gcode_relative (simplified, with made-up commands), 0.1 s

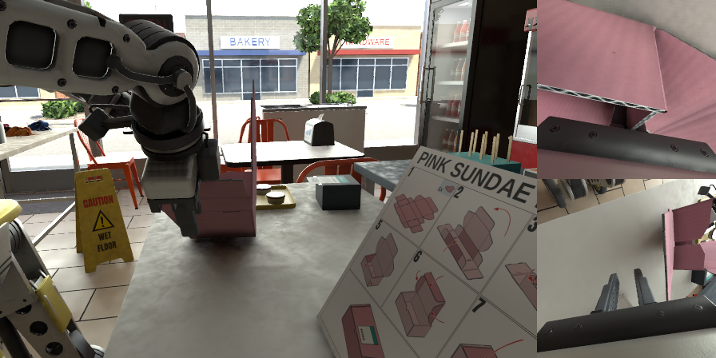R 378 -237 193, 9 49 -87, 15 85 50, 26. L 463 133 21, 40 -58 -71, 15 80 -58, 2. Base. Camera 385 -688 357, 20 95 -25, 98 -21 -2

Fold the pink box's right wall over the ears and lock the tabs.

T1 G91 G1 X1.9 Y8.8 Z0.0 A3.1 B-0.2 C-0.4 S34.0
T2 G91 G1 X-0.4 Y-0.1 Z-0.6 A1.1 B0.1 C-0.3 S0.0
